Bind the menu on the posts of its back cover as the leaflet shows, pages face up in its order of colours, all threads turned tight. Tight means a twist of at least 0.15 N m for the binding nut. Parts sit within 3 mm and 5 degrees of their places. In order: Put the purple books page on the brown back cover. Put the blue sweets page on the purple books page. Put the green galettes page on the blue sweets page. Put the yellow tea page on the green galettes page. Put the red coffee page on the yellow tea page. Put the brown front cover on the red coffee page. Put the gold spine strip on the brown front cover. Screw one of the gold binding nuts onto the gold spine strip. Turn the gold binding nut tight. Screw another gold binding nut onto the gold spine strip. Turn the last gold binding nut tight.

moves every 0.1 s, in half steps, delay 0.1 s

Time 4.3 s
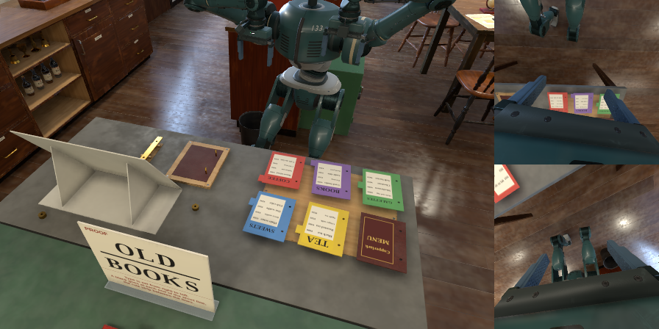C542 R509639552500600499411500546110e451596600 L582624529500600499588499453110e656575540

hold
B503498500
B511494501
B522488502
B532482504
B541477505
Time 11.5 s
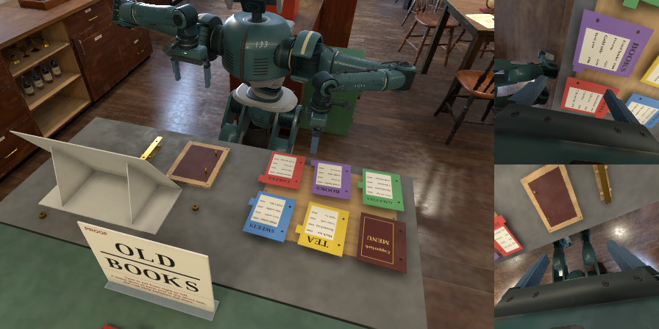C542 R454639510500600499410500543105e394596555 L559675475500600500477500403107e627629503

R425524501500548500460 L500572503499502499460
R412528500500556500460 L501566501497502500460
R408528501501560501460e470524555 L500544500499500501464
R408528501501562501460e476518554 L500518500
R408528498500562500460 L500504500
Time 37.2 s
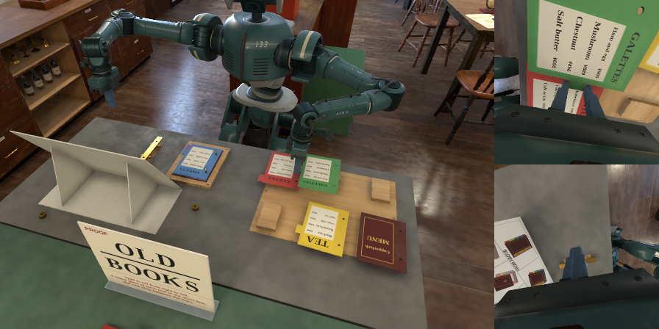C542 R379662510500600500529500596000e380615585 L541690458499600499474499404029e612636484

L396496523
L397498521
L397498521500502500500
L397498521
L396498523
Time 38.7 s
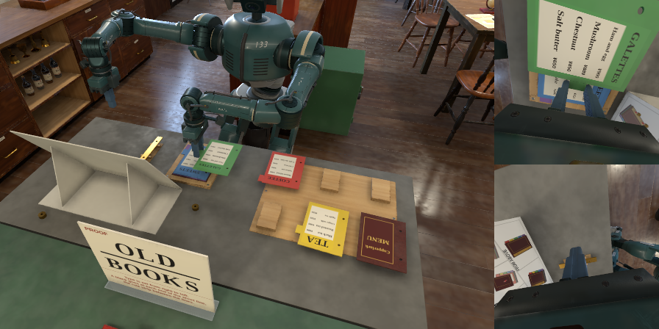C542 R379662510500600500529500596000e380615585 L455689478500600500472500404029e529641470

L437504517
L463502509
L485502505
hold
hold
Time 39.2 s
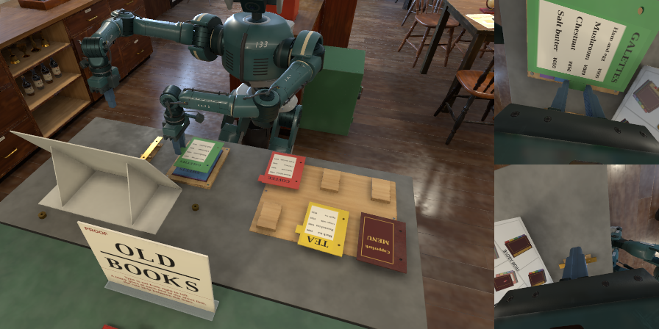C542 R379662510500600500529500596000e380615585 L440690482499600499472499404029e515641477

hold
L494502500
L489504500501500499500
L490506502
L494506500
L499506499
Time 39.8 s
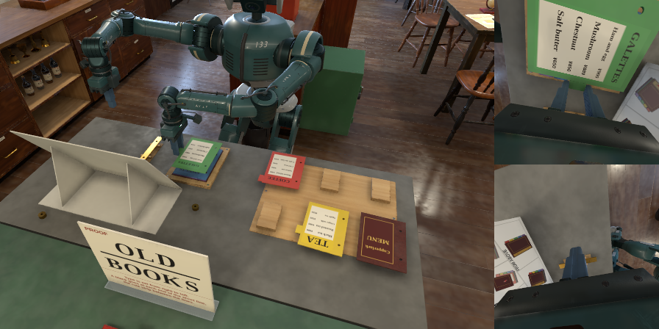C542 R379662510500600500529500596000e380615585 L439691482500600500472500404029e513641479

L500508500
L500508500500498500500
L500508500
hold
hold
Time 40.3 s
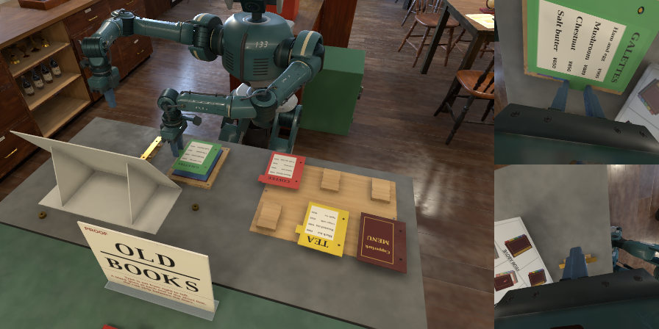C542 R379662510500600500529500596000e380615585 L438693482500600500473500404029e513642479

hold
L500508500
L500516500
L501518501
L501514501e501498499
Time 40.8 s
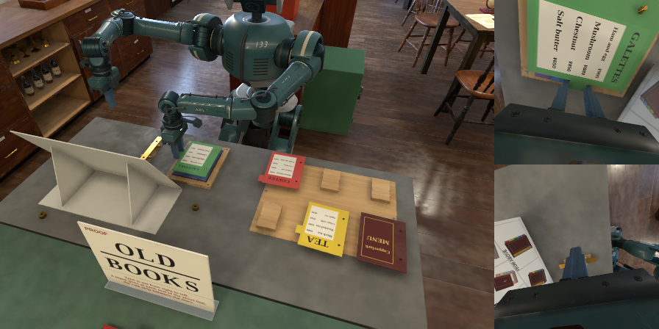C542 R379662510500600500529500596000e380615585 L438696482500600500473500404029e513643479

L500510500e500498500
L499504499500500500511
L500502500
hold
hold
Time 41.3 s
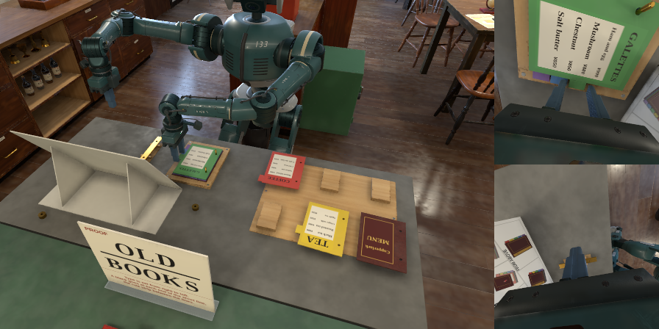C542 R379662510500600500529500596000e380615585 L438698482500600500473500404040e513643479

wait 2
L501478499
L504456496500500500504
L515452487
L529460475
L548476460501502501500
